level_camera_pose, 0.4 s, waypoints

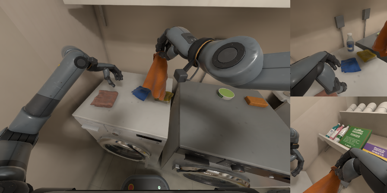R 60 142 359, -31 68 66, -28 -73 62, 0, tips 18 45 121, 25 61 125, 6 59 125, -13 53 121. L -163 337 449, 37 92 -15, -38 0 -92, 51, tips 17 -13 123, 27 -80 124, 6 -81 125, -16 -81 121. Base. Head 0 46. Camera 1365, 0 72 70, 100 0 0
R515535340469568566472427562000t500500500i500500500m500500500r500500500 L459584362537592485462500408051t500500500i500500500m500500500r500500500 B500500500 E500500

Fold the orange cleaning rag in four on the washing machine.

R514536343475569568477427565000t501516493i499484494m500492497r500501500 L468578360555582483471500404051
